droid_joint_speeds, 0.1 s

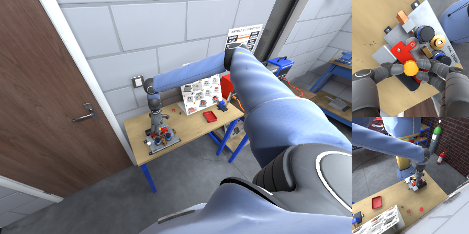R joints 90 37 -110 106 -71 -6 17, 705 -186 83, -1 -1 -100, -78 62 0, 26, tips 0 -25 158, 15 22 160, -15 24 160. Torso joints 820. Base. Camera 130 -43 817, 62 -30 -72, -44 -90 0

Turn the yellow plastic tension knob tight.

[-0.13, -0.01, 0.13, -0.05, -0.10, -0.09, 1.75, 0.93, 0.000, 0.000, 0.000, 0.000, 0.000, 0.000, 0.000, 0.000, 0.000, 0.025, 0.000, 0.000, 0.00]
